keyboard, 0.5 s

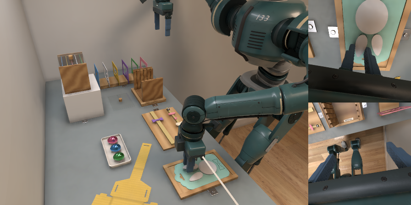R 34 271 1053, 0 100 0, -36 0 93, 110. L 102 544 497, -1 100 0, 19 0 -98, 21. Base. Camera 575, -1 53 85, 100 1 0

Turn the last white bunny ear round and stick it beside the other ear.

L> f7 x4
